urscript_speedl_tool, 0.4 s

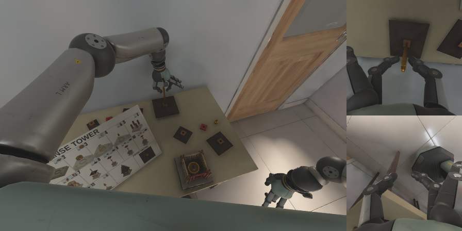R 436 735 96, -1 100 0, -37 0 -93, 30, tips 0 -25 145, 23 101 131, 0 23 146, -23 100 131. L -54 581 580, 8 100 2, -96 8 -26, 19, tips 0 18 145, 23 -102 129, 0 -18 146, -23 -103 129. Base. Camera 740, 0 82 57, 100 0 0

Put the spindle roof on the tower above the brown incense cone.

speedl(in_tool([0.000, 0.000, 0.000, 0.00, 0.00, 0.00]), a=5) # right
rq_move(196) # right
set_thumb([0.000, 0.000, 0.000]) # right
set_index([0.000, 0.000, 0.000]) # right
set_middle([0.000, 0.000, 0.000]) # right
set_ring([0.000, 0.000, 0.000]) # right
speedl(in_tool([0.000, 0.003, 0.057, 0.00, 0.00, 0.00]), a=5) # left
rq_move(243) # left
set_thumb([0.000, -0.013, 0.000]) # left
set_index([0.000, 0.000, 0.000]) # left
set_middle([0.000, 0.011, 0.000]) # left
set_ring([0.000, 0.000, 0.000]) # left
set_base([0.000, 0.000, 0.000])
